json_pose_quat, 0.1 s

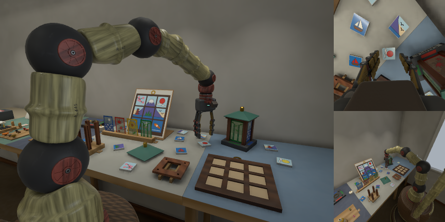R 633 -277 887, 1 0 -100, 57 -82 1, 66. Base. Camera -219 -323 1210, 93 27 -24, 27 -96 -2
{"arm": {"position": [0.633, -0.277, 0.887], "rotation": [0.002, 0.954, 0.299, 0.004], "gripper": 0.066}, "base": [0.000, 0.000, 0.000]}

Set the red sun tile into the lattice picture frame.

{"arm": {"position": [0.633, -0.278, 0.875]}}
